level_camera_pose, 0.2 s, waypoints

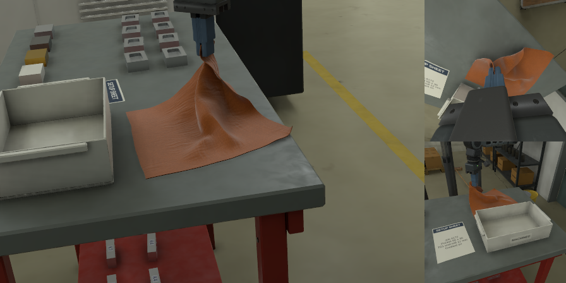R -42 359 1186, -1 100 0, 84 1 -55, 2. Camera 1345, -3 42 91, 100 8 0
R489590547499600500584501445002

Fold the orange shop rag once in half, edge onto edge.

R491589547500600500584501445000
